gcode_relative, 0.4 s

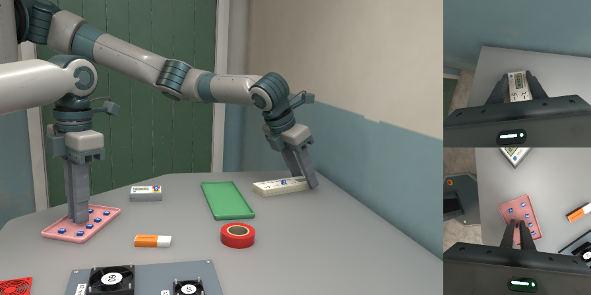R 534 -52 19, 0 -1 -100, 97 -26 0, 15. L 842 397 20, 28 41 -87, 83 -56 1, 50. Camera 1075 -509 332, -45 86 -25, 88 47 4

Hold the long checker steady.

T1 G91 G1 X0.3 Y0.1 Z5.2 A0.5 B-0.2 C0.0 S14.8
T2 G91 G1 X0.0 Y0.0 Z0.0 A0.0 B0.0 C0.0 S39.3
